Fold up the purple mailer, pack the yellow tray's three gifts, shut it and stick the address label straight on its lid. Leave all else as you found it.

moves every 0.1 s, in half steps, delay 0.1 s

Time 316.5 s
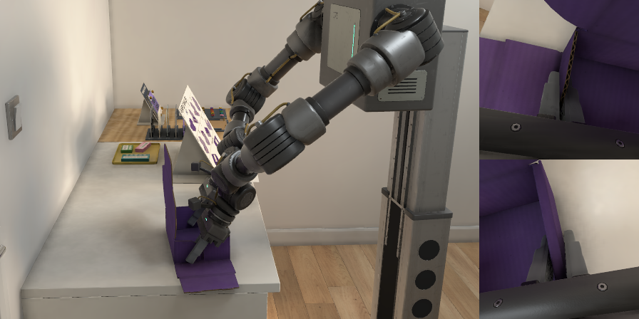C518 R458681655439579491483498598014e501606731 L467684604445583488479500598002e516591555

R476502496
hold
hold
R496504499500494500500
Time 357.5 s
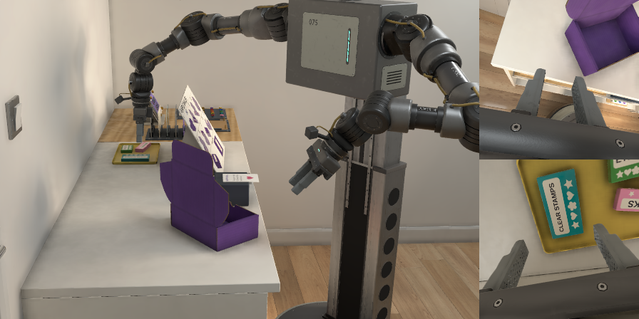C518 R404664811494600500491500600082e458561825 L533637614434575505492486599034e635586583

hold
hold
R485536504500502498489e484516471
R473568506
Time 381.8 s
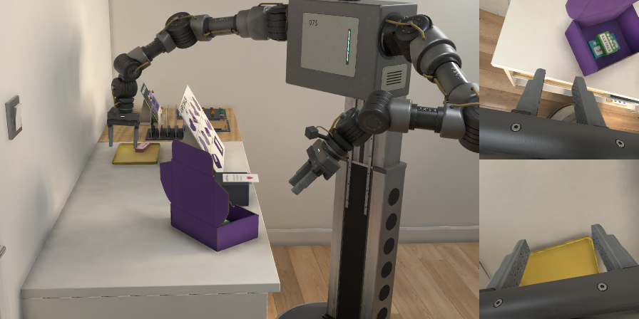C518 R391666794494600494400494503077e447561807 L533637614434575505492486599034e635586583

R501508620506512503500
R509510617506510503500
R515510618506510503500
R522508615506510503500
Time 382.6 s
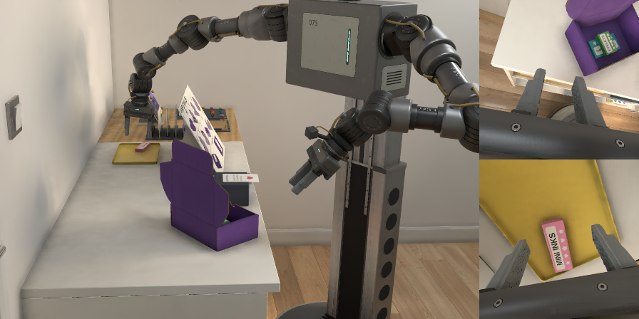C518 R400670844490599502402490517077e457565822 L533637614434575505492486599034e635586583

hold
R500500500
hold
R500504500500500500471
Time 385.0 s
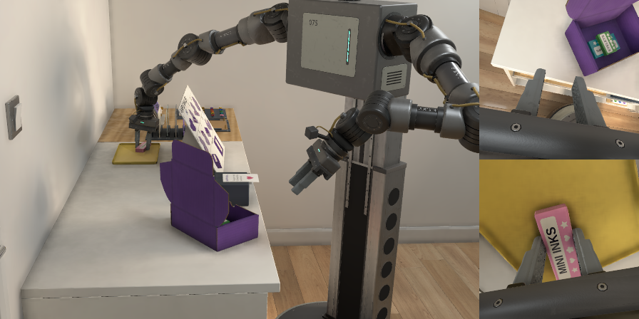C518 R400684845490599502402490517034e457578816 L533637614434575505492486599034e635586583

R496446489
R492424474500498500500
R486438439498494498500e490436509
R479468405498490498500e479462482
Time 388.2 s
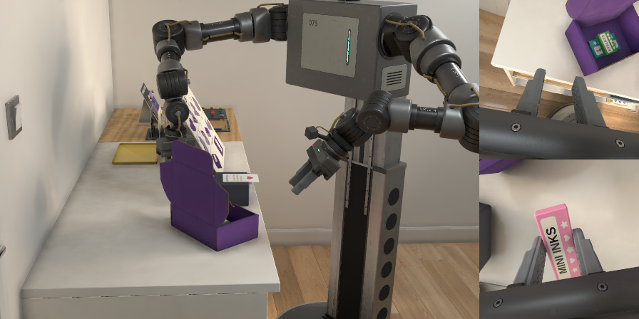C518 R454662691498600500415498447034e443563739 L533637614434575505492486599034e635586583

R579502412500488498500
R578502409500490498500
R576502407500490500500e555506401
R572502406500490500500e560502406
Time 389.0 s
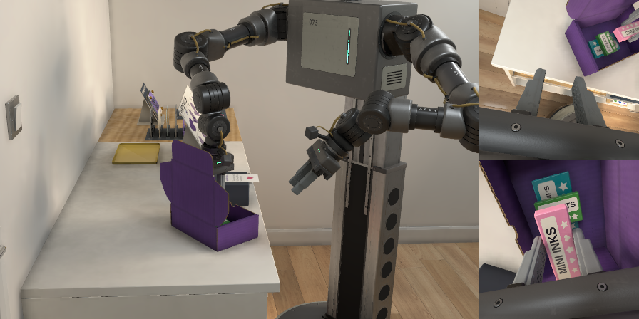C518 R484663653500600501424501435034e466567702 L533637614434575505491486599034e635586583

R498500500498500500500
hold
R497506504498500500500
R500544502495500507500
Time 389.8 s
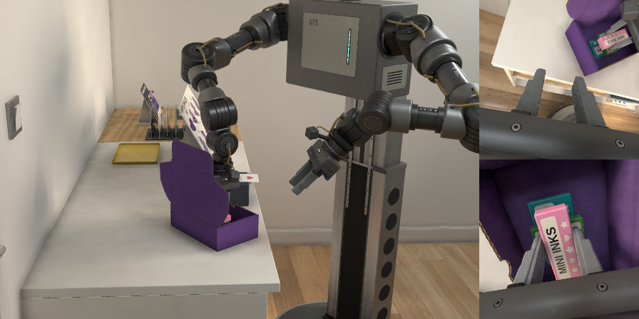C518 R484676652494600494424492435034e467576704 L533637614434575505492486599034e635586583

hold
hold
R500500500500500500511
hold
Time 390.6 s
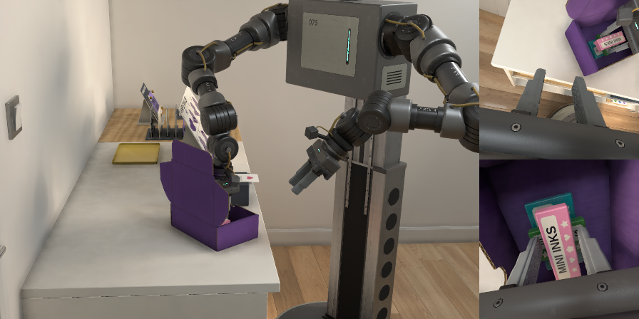C518 R484678652494600494424491435045e467577704 L533637614434575505492486599034e635586583

R500498500
R500486500
R500468502 L496498499500502502500
R495436507496500497500 L478496498501514508500
R490414515493500493500e450442536 L458492495502528514500
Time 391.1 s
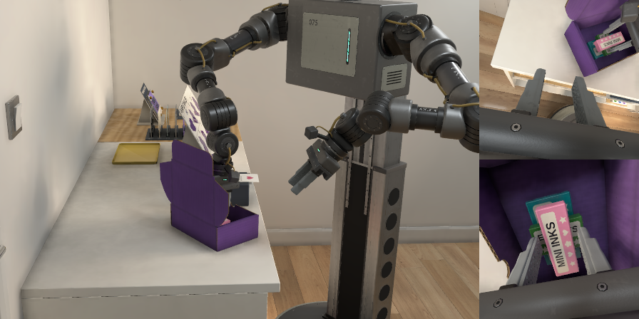C518 R484671653494600493424491435045e464573706 L531637614433574507495486599034e635586583

R474424532484500483500e424450579 L444490493501536516500
R464456549478498474500 L442488493501536518500
R456474560472498471500 L442488493501536518500
R454480561468498471500 L444488495501536518500
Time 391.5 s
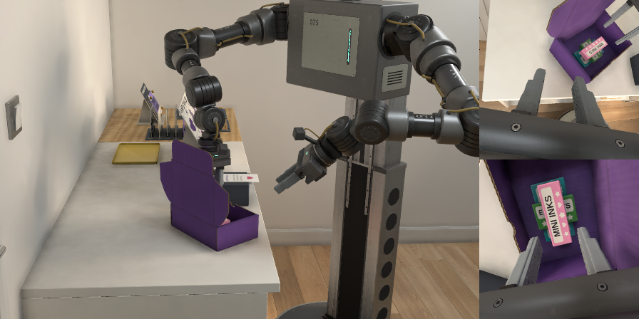C518 R476659663511597477424493436045e449566727 L518635612428564529526486596034e631588584

R456478558468498471500 L446488493501536518500
R456478556471498469500 L449488492501536518500
R455478550471498469500 L449490492501536518500
R450480547470498471500 L449490492503536519500
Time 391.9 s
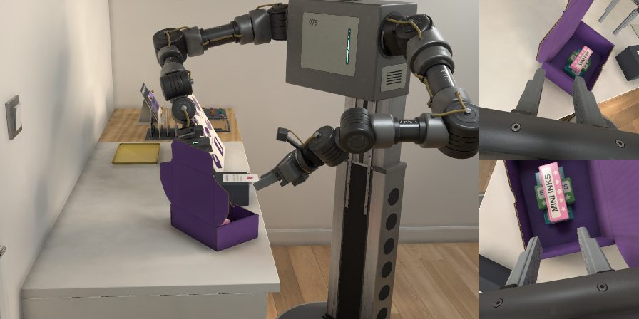C518 R466654674531585457423496436045e440570757 L508632611431554548552491585034e620589583

R445478542470498471500 L448490494503534519500
R443476537470498471500 L448490496501534518500
R440476533470500471500e503506557 L443494503501534518500
R437476526470500471500e504510537 L439500512501532516500
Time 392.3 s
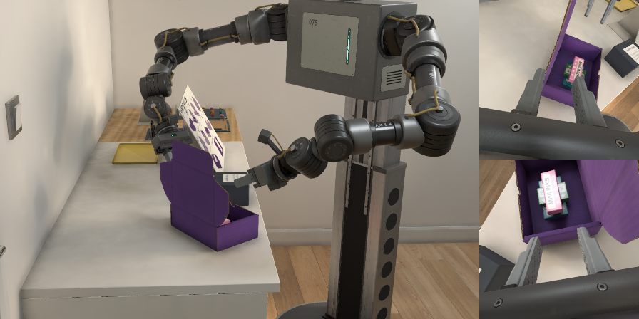C518 R454650681547566441423498436045e441572774 L496631610438544565572498569034e602587583

R430476519470498471500 L438512534500520510500
R426478508472498471500 L438522555
R418478481477498478500 L440530569
R419484450483498483500 L442530568
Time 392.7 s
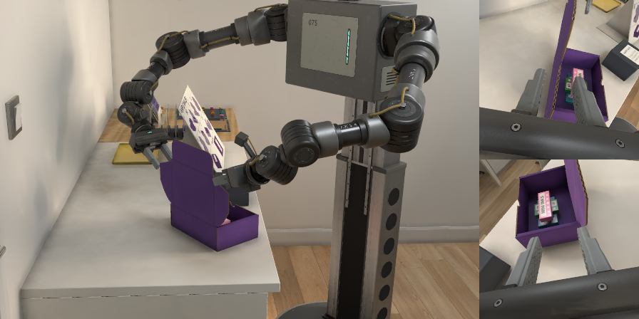C518 R438645681558545432424500435045e441576771 L483635622441542569576500565034e586589589

R425490425 L445528564
R435500416497502495500e524522354 L450528557
R458500436500502500500e528520393 L465518541
R485500469e517510448
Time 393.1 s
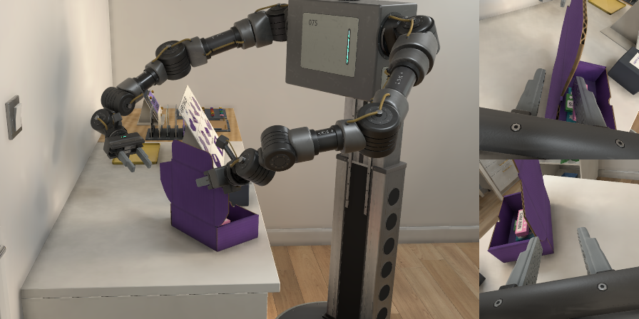C518 R427645668559541431424500435045e446580745 L475640632441542569576499565034e577594596

Re503502492 L499498504
hold
hold
hold
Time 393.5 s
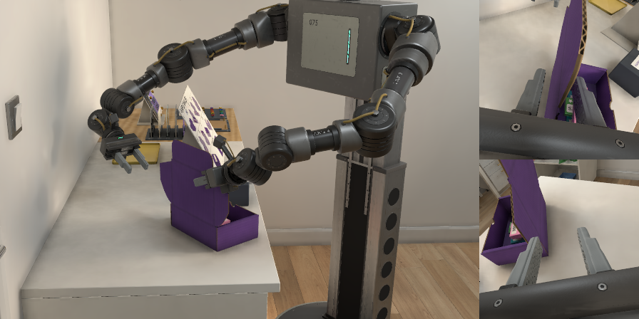C518 R427645667559542431424500435045e446580744 L474640632441542569576500565034e576594596

hold
hold
R500498500 L502498500
hold
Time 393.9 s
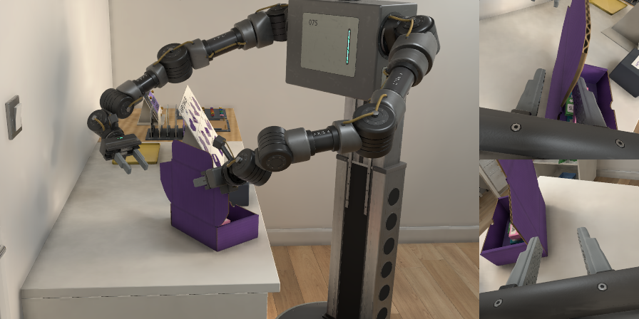C518 R426645667559542431424500435045e446580744 L475640632441542569576500565034e576594596

hold
hold
R500500500500500500511 L502498500500500500466
R504500499
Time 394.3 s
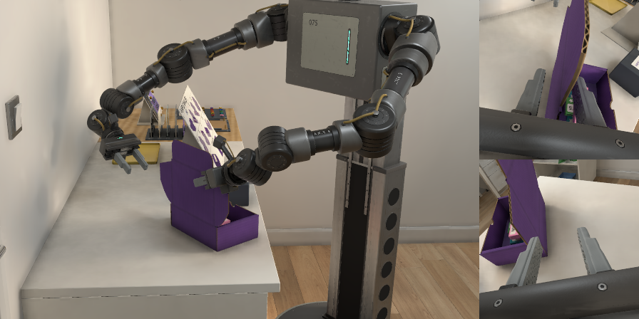C518 R426645667559542431424500435045e446580743 L475640632441542569576500565034e577594596

R518508487500498500500
R533514471
R543520462500498500500
R542520466
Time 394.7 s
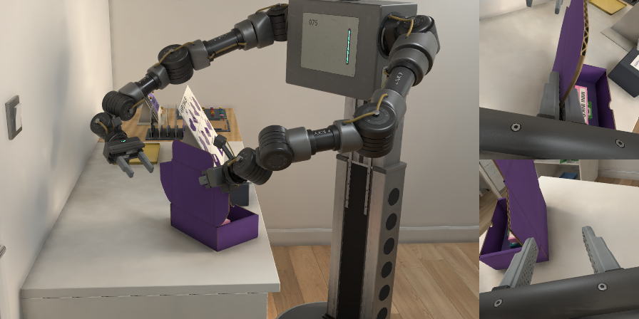C518 R432647662560542431424500435056e447582742 L475639632441542569576500565003e577594596

R536514492
R532506515
R532500529
R538500526
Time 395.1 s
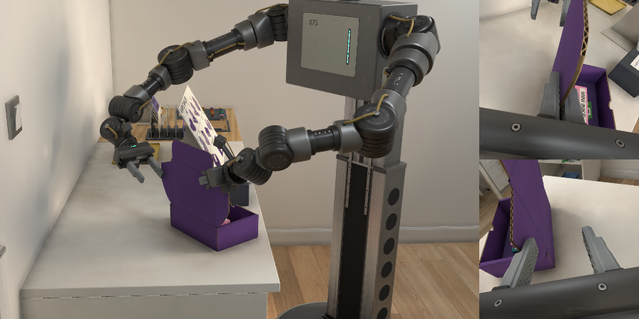C518 R439649663559542431424500435056e445582750 L475639632442542569576500564003e576593596

R544500517
R549500508
R552498494
R549500484
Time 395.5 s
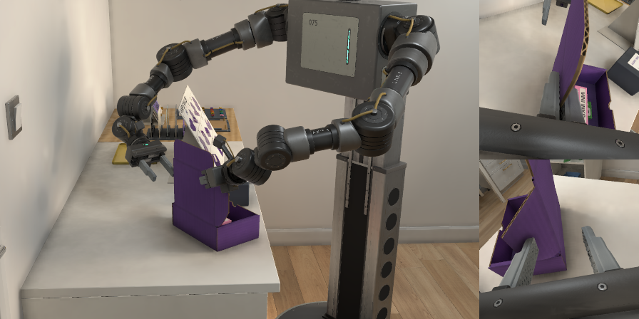C518 R449649664559542431424500435056e444582758 L475639633443542570577499563003e576593596

R540500476
R533500471
R526500468
R516498466
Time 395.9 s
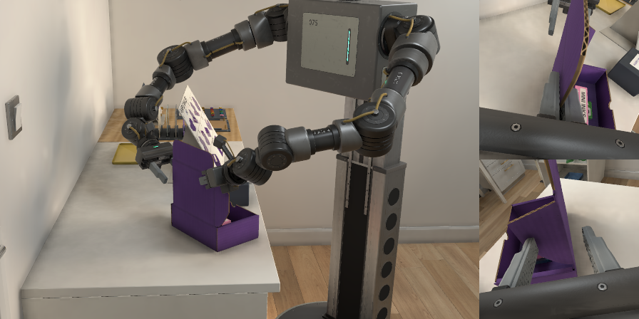C518 R455649659560542432425500434056e445584756 L475639632441542569576500565003e577593595

R509500469
R507500471
R512500474
R518500477
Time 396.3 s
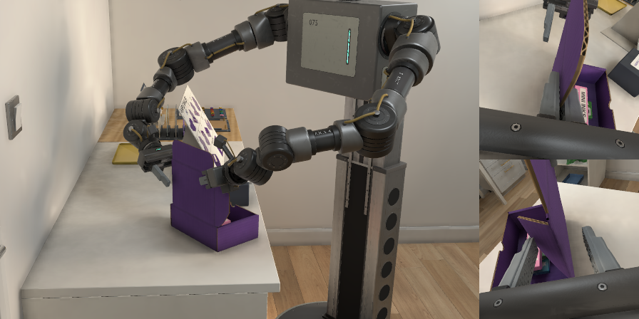C518 R457649653560542432425500434056e446585751 L475639632441542569576500565003e577594595

hold
R507500495
hold
hold
hold
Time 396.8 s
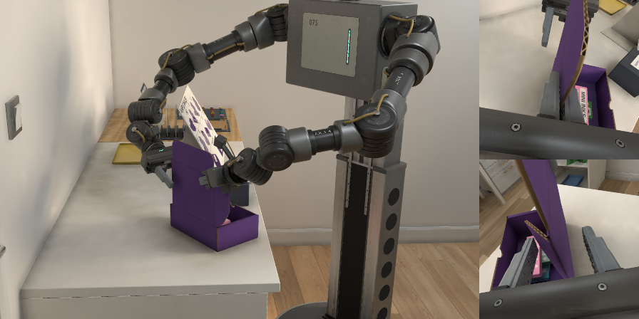C518 R459649652560542432425500434056e446585751 L475639632441542569576500565003e577594595

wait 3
R500500500
hold
hold
R500500500500500500460 L500500502500500500540
R500500500500500500460 L500500502500500500540
R500500500500500500460 L500500502500500500540
R498500500500500500463 L502500502500500500540
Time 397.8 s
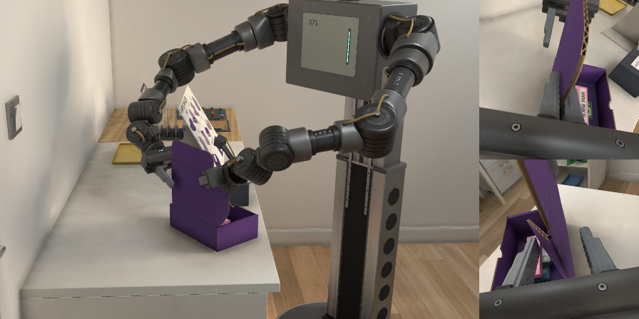C518 R459649652560542432425500434029e446585751 L475639632441542569576500566018e577594596

L500500500500500500538
L500500498
R502500500
hold
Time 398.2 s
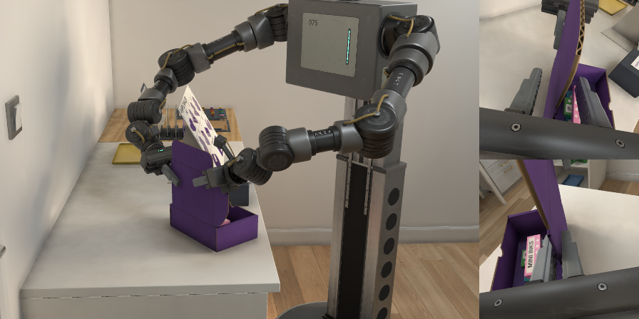C518 R459649652560542432425500434008e446585750 L475640632441542569576500566044e577594596

hold
hold
L515494484
L540486456
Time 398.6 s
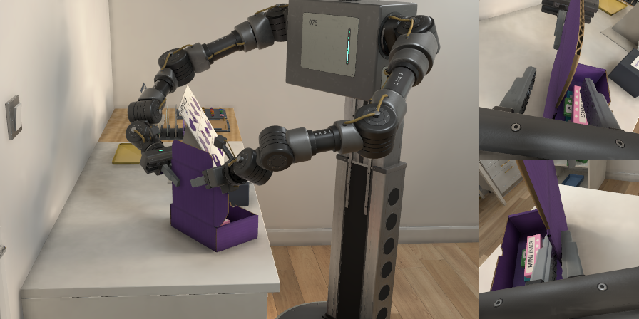C518 R459649652560542432425500434008e446585751 L476639632441542569576500565056e578594595

L560478431
L567476424
L565476423
L565478425
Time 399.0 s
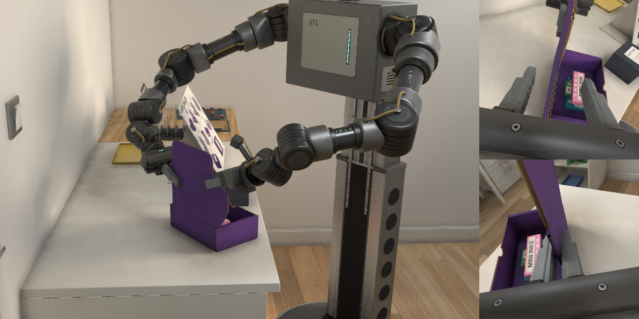C518 R459649652560542432425500434008e446585751 L490634615440542568575500566056e589589588

L545490424
L510516425
L473540439
L450558459e386480538
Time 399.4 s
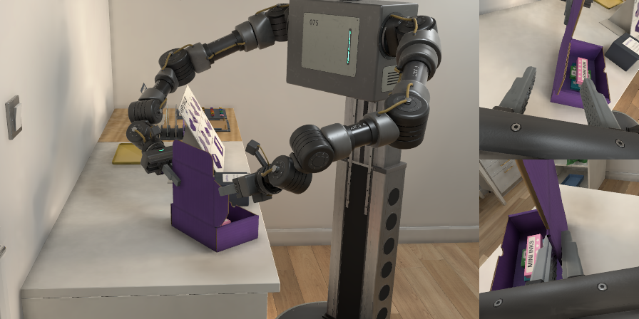C518 R459649652560542432425500434008e446585751 L491638600440541569576500566056e585584586

L442560495
L446556536
L469546554
L503526543
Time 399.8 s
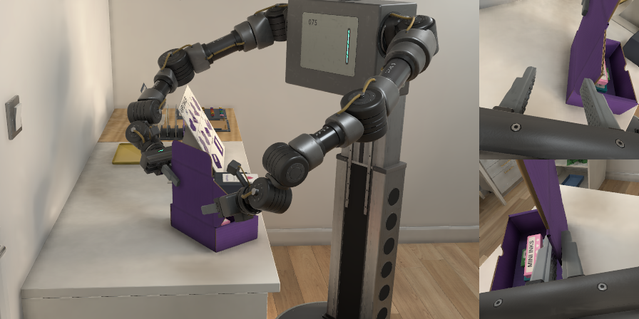C518 R459649652560542432425500434008e446585750 L482648606441542569576500565056e570586595

L525508530
L533500532
L528500539
L519500548
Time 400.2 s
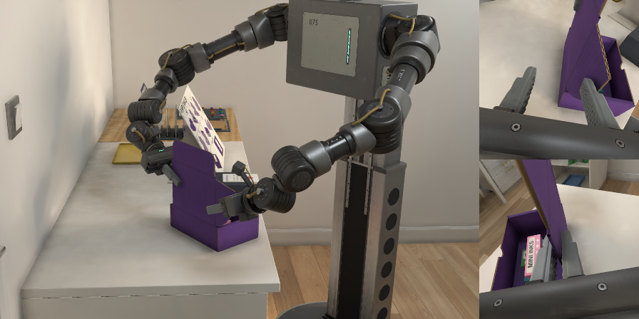C518 R459649652561542433426500433008e446585750 L488649613440542568575500566056e582592592

L505500554
L495500554
L486500550
L479500543
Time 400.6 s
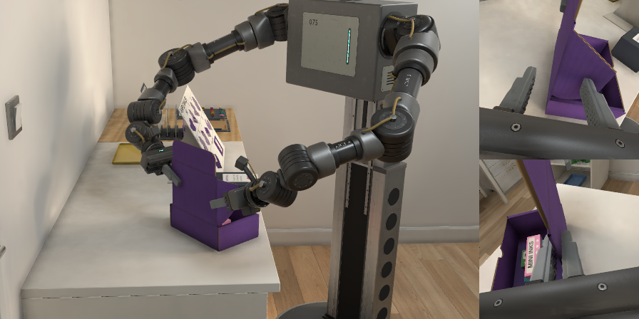C518 R459649652561542433426500433008e446585750 L487649622440542568575500566056e586596593

L474500534
L470498525
L469498517
L469500513
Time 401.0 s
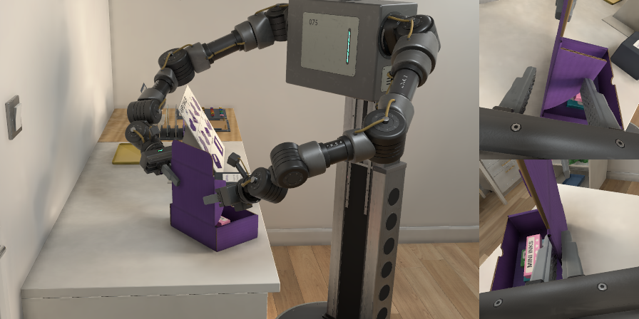C518 R459649652560542432425500434008e446585750 L482649627441542569576500565056e581597595

L473502514
L476500520
L485500520
hold
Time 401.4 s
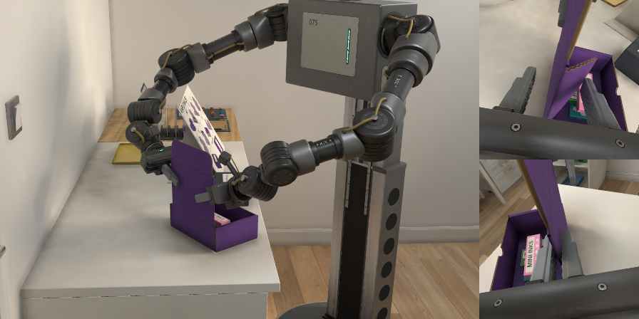C518 R459649652560542432425500434008e446585751 L477649631441542569576500565056e577597598

hold
hold
R502500498500500500540 L498500498500502500460
R497498506500502500540 L495498495500504500460
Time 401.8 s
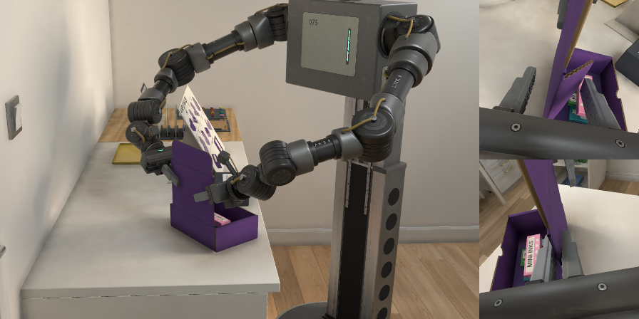C518 R459649652560542432425500434008e446585750 L477649631441542569576500565052e576597598

R480484533500502500540 L495498495500502500460
R461466563502502502540 L496500497498500500469
R449452567503502505528
R447446552509502508500 L501500504
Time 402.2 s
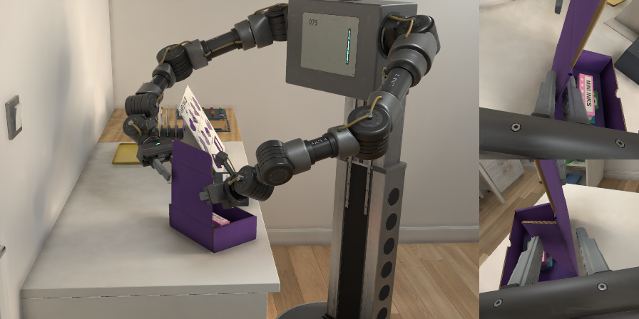C518 R451642663557544431423500436056e443580760 L476649630442543569577500564008e574595598

R455448515518500513500
R460450481525500520500e480414462
R466452462529498523500e490412438 L501500496
R468452458528500525500
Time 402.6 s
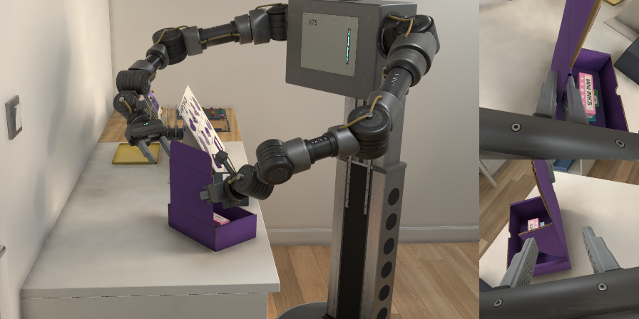C518 R443633661551560439423500436056e440564756 L476649630442543569577500564008e575596598

R479452454527500523500
R495456446525500520500
R525470433516500513500
R553484424507500507500
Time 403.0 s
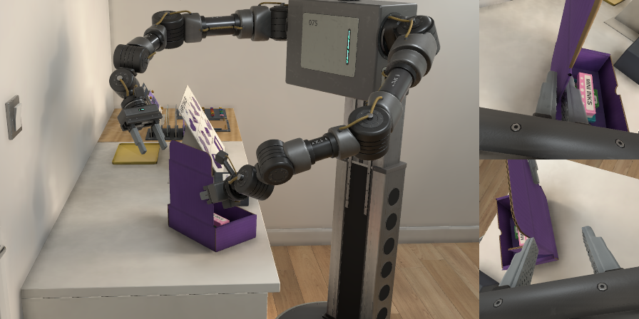C518 R444624647542576450423500436056e442552740 L476649630442543569577500564008e575596598

R569494422
R570494428
R556492465
R542492505
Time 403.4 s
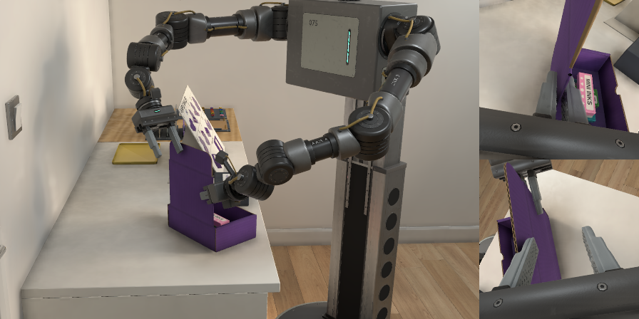C518 R456623636541577451423500436056e445553730 L476649630442542569577500564008e575596598

R532498529
R533506532
R534516530e488506526 L498498498502498498497
R534526528 L499498496502498498504
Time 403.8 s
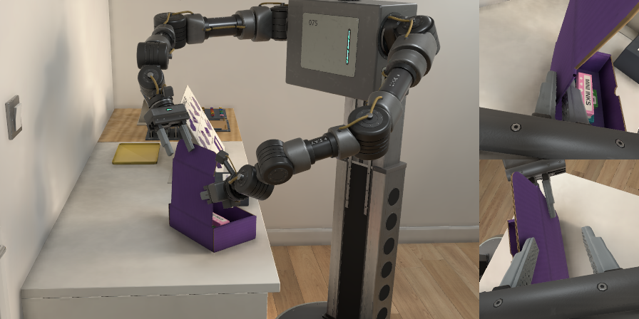C518 R462623641541576450423499436055e443554737 L477649631443543570578501563009e574596598

R529538523
R523546520
R514544514
R509540510
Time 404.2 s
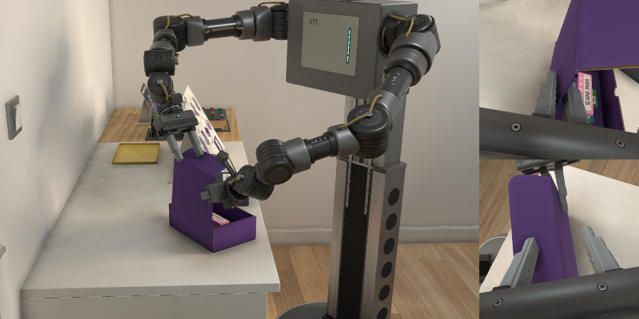C518 R467631645541576450423500436055e442558740 L477649630443543570578501563009e574595598

R503526507
hold
R501508504
hold
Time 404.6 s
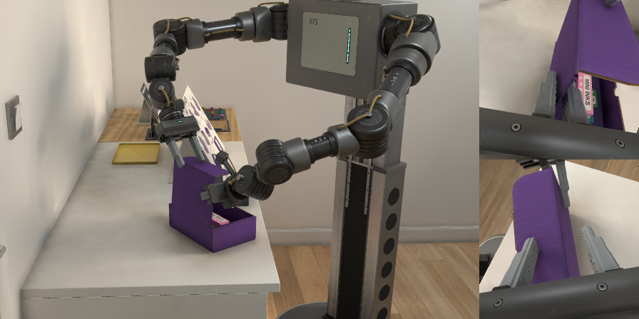C518 R467632645541576450423500436055e442560740 L477649630443543570578501563009e574595598

L497498495502496500521
hold
hold
hold
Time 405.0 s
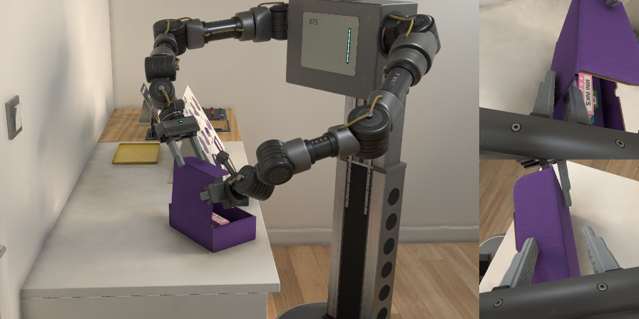C518 R467633645542576450423500436056e442560740 L476649630442542569577501564026e574595598

hold
hold
L503496496
L523482469500504500500
R500506502 L544470440
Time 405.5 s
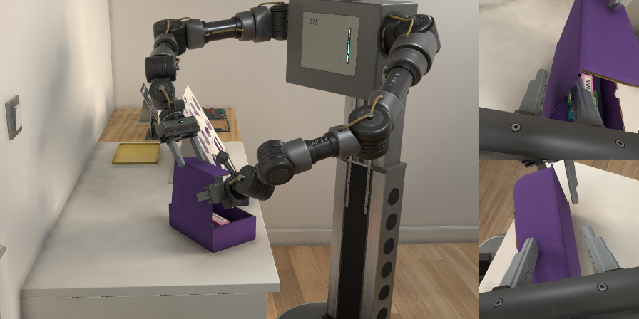C518 R467633645542576450423500436056e442560740 L478648628442542570577500563030e576594597

R507508509500502502500 L545480424499498496500
R514510514499506504500 L528508430495492493500
R516514517497504506500 L495546442491484490500
R516518517495502507500 L465578456489478490500
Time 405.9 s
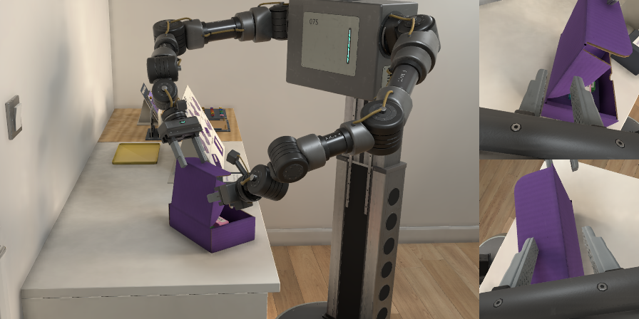C518 R470633647539576449422499438056e442561743 L484647615441546567575500566030e579591593

R516524517495500507500 L451596468488476488500
R514528516494500509500 L448596481488478488500
R516534517492500511500 L450584520491484492500
R517538517492500511500 L457568554e458534556
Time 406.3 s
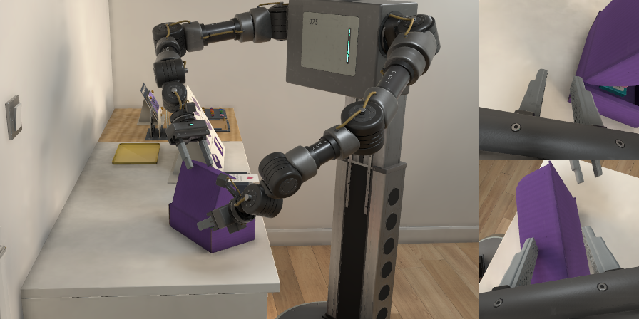C518 R474638651535576445422491438056e441565748 L474667611436555553563500577030e566595604

R521540520490500515500 L472540548e480526533
R525542522487500518500 L489514520e494510511
R526546525487500518500 Le502502500
R527546523487500518500
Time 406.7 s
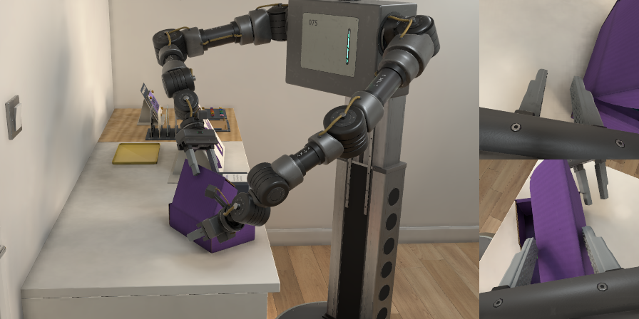C518 R479645655527574438424477439056e442572753 L470672617435556552563500578030e563598608

R523548520487500520500e508542524
R519550519487500520500e511544522
R516548517487500518500e513546520
R510544512490500515500
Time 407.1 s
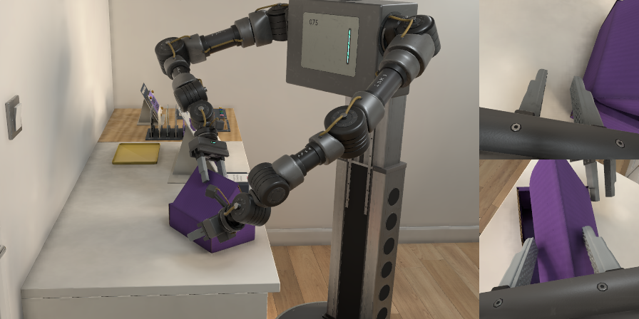C518 R483654658517570431428461443057e444581758 L470672617435556552563500578030e564598608

R505538507490500513500
R501534504492502511500
R502532502492502509500
R500526502494500509500
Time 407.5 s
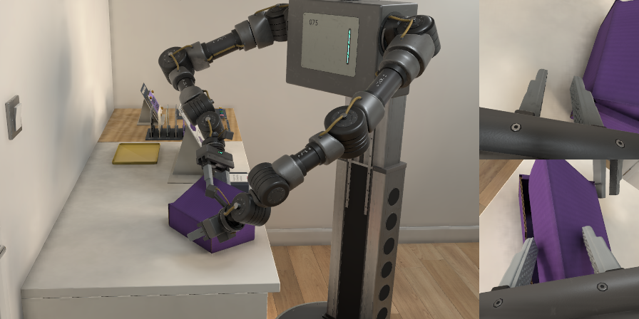C518 R485660659511567426431452446056e446588761 L470672617435556552563500578030e564598608

R500518502497500506500
hold
R498506500
hold
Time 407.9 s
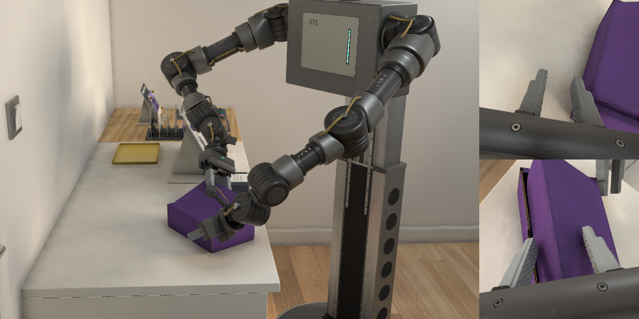C518 R485662660510566425432449447057e447590762 L470672617435556552563500578030e564598608

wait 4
L500502502
hold
hold
hold
R510504504510500489507
R521504507520498477500
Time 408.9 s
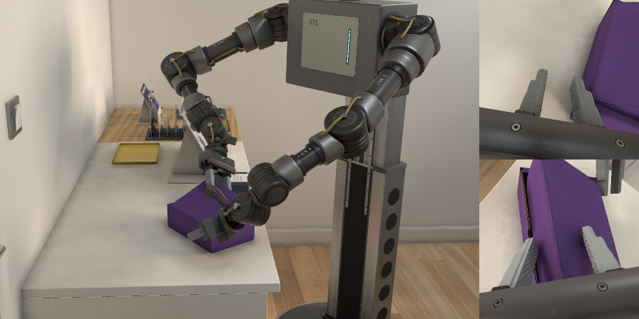C518 R486662660513568428430455445056e447589761 L470672617435556552563500578030e564599608

R521508507525498470500
R513514508525500470500
R509518506525500470500
R505518505525500470500e498482465
